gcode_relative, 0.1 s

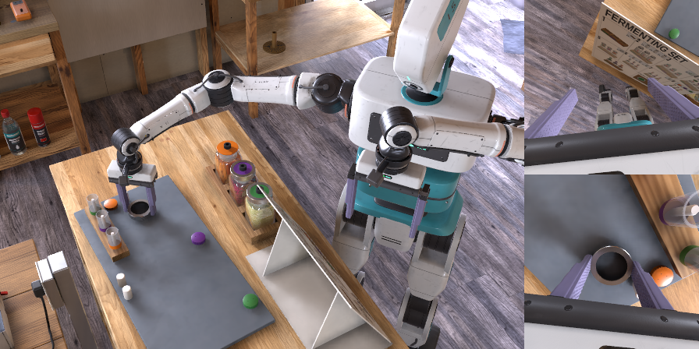R 362 -697 29, 0 0 -100, 25 -97 0, 71. L 440 18 375, 0 0 -100, 0 -100 0, 128. Base. Camera 1362 165 1374, -66 -30 -69, -41 91 -1

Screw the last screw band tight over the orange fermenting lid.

T1 G91 G1 X0.1 Y0.0 Z5.6 A0.0 B0.0 C0.0 S60.5
